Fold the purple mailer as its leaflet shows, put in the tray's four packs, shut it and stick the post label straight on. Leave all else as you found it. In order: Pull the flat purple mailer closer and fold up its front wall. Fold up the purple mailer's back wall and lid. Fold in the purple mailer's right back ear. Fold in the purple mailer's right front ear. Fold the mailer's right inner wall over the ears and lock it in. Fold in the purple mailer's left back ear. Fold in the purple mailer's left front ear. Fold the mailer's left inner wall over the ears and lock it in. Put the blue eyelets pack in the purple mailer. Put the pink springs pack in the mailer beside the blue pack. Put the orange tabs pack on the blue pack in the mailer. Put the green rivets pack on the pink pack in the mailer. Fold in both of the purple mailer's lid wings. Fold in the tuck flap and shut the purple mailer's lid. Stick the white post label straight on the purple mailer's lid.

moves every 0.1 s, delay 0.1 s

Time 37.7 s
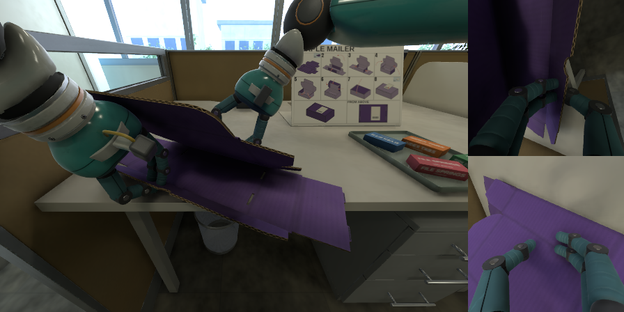C533 R497539332447585500585553492030t500475646i512523647m488521646e593485297 L467544311520585549463553424000t500525644i512511640m488512640e391457290 E500532

Rm500522503
hold
R501507498m500522503
Rm500522503
Rm500522503
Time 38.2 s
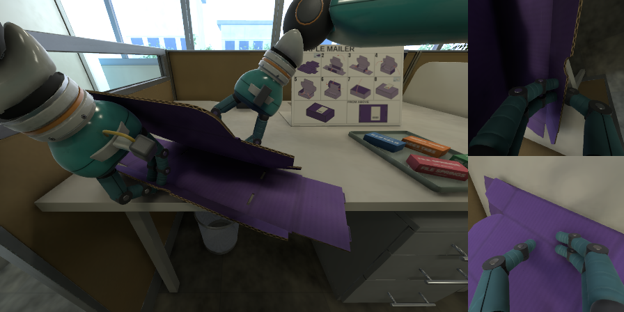C533 R496539332447585500584553492031t500475646i512523647m488522647e593486297 L467544311520585549463553424000t500525644i512511640m488512640e391457290 E500532

Rm500523503
hold
hold
R501510498
R500513497500501498500
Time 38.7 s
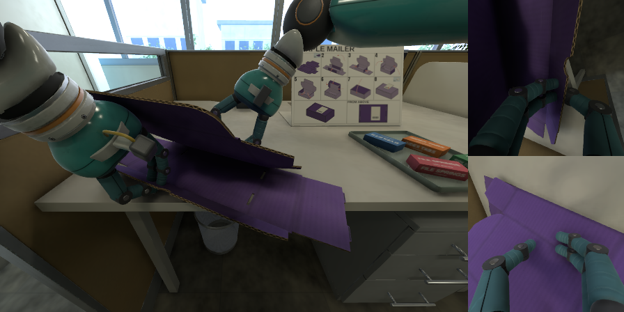C533 R496539332447585500584553492031t500475646i512523647m488522647e593486297 L467544311520585549463553424000t500525644i512511640m488512640e391457290 E500532

R500515497m500524503
R499516497500500498500
R499517497m500526504
R499517498500499499500m500528505
Rm500529505
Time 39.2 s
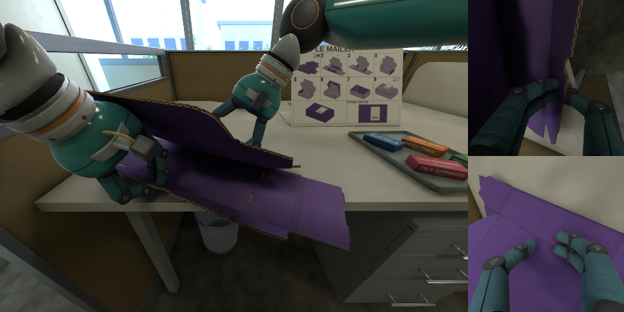C533 R496541332449586501586551492029t500475646i512523647m488519644e591486297 L466544311520585549463553424000t500525644i512511640m488512640e391457290 E500532

Rm500531506
Rm500533506
Rm500534506
Rm500535506
hold
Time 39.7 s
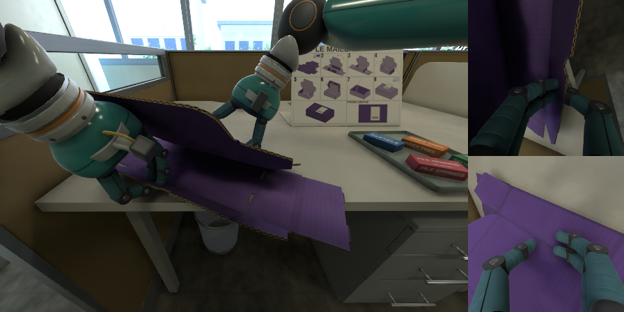C533 R496542331450587500586550493029t500475646i512523647m488519643e591486297 L466544311520585549463553424000t500525644i512511640m488512640e391457290 E500532

hold
Li500508495
hold
hold
R500515500500501501500
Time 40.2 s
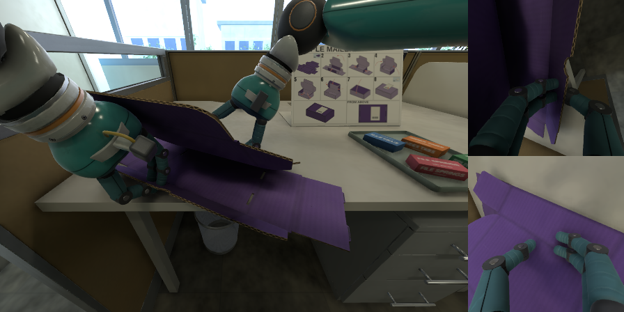C533 R496542331450587500586550492029t500475646i512523647m488520644e591486297 L467544311520585549463553424000t500525644i512511640m488512640e391457290 E500532

R501516501500501502500m500535505
hold
hold
hold
hold
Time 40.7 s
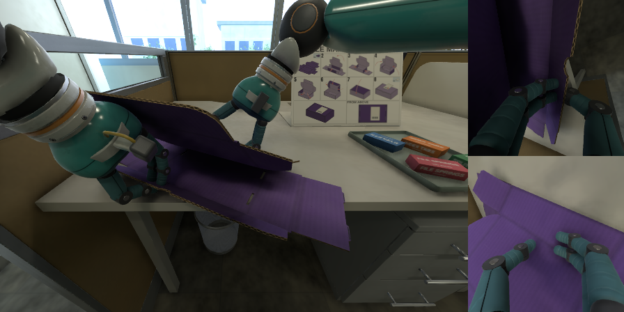C533 R496542331449586499586551492029t500475646i512523647m488520644e591487297 L467544311520585549463553424000t500525644i512511640m488512640e391457290 E500532

Rm500536505
hold
hold
hold
hold
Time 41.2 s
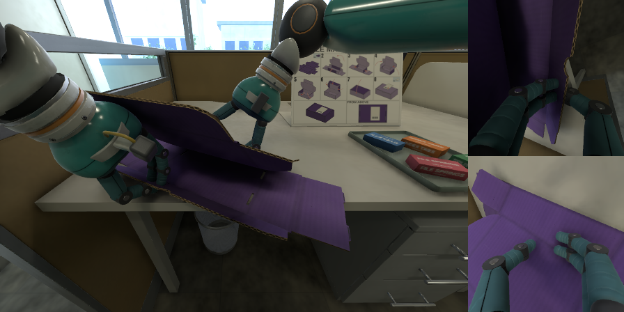C533 R496542331449586499585551492029t500475646i512523647m488520644e591487297 L467544311520585549463553424000t500525644i512511640m488512640e391457290 E500532

hold
hold
R500515501m500537505
R500516500502500499500
hold
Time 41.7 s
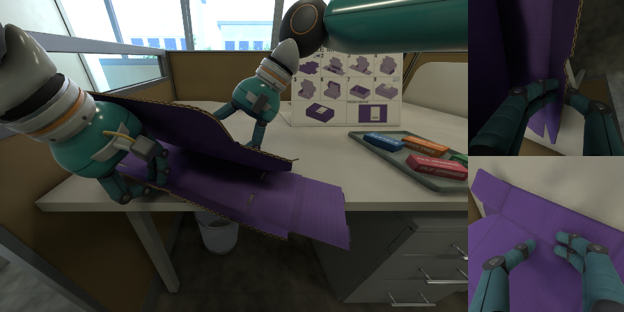C533 R496542331449586499585551492029t500475646i512523647m488520644e591487297 L466544311520585549463553424000t500525644i512511640m488512640e391457290 E500532

hold
hold
hold
R500515501
hold
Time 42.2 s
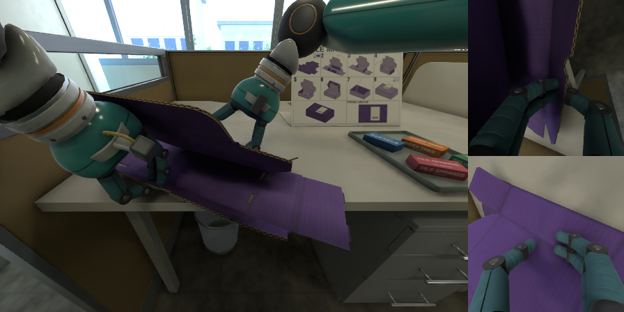C533 R496542331449586500586550492029t500475646i512523647m488520644e591487297 L466544311520585549463553424000t500525644i512511640m488512640e391457290 E500532

hold
Rm500538505
hold
Rm500538504
hold
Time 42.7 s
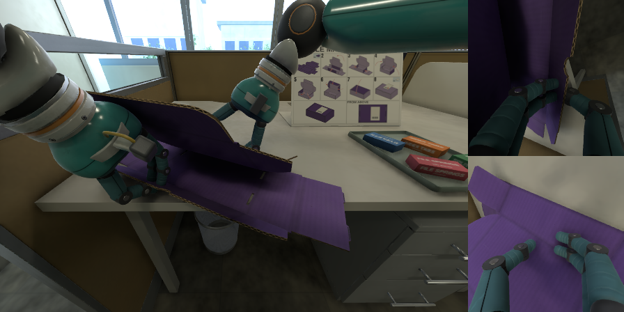C533 R496542331449586500586550492030t500475646i512523647m488520644e591487297 L466544311520585549463553424000t500525644i512511640m488512640e391457290 E500532

R501515501
R501516501501500499500
hold
hold
hold
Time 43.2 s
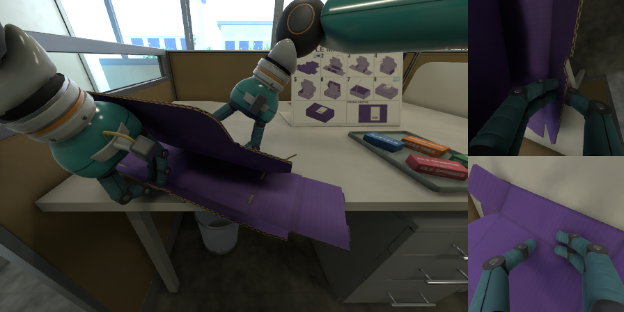C533 R495543331450587500586550493030t500475646i512523647m488521645e591487297 L467544311520585549463553424000t500525644i512511640m488512640e391457290 E500532

hold
hold
hold
hold
hold
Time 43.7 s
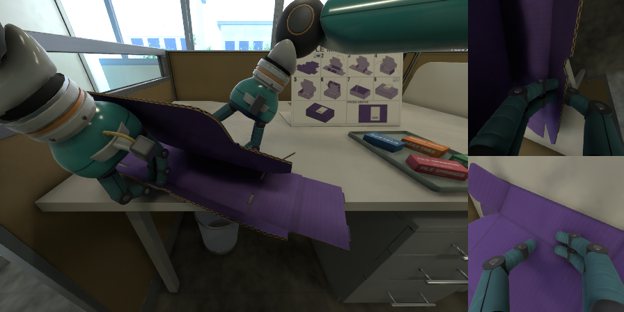C533 R495543331450587500586550492030t500475646i512523647m488521645e590487297 L467544311520585549463553424000t500525644i512511640m488512640e391457290 E500532

hold
R502509501
R502503502e503498500
R505497505500501503500e507497498
R508491508498503506500
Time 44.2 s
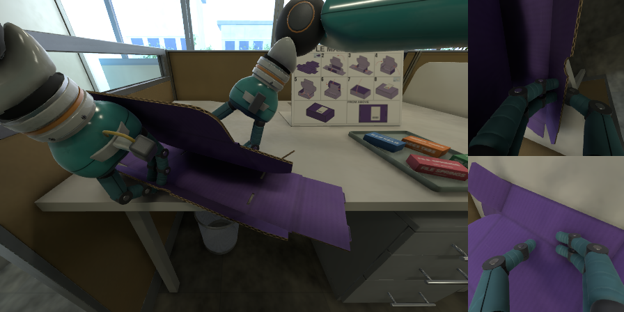C533 R495542331450587500586550492032t500475646i512523647m488525646e591485298 L467544311520585549463553424000t500525644i512511640m488512640e391457290 E500532

R509484509496504510500m500524501
R510481512495505512500m500511500
R512481517495505514500m500500501
R515483521496504516500m500493501
R518489521497505517500m500482500
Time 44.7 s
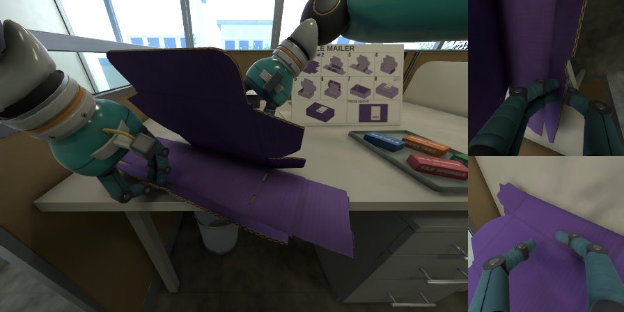C533 R499532337436576498575563483046t500475646i512523647m488553649e597486294 L467544311520585549463553424000t500526644i512512640m488512640e391457290 E500532

R521495521497507518500m500476498
R525500521498509520500m500478497
R525503520498510520500m500486497
R517503513498507513500m500493498
hold
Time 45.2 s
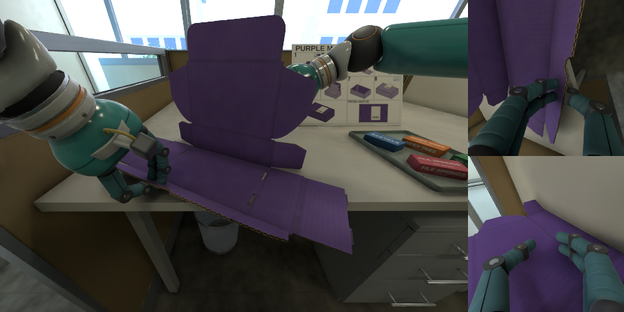C533 R511529348413550506546584471033t500475646i512523647m488527648e605498284 L467544311520585549463553424000t500526644i512512640m488512640e391457290 E500532

hold
hold
hold
hold
R500502500
hold
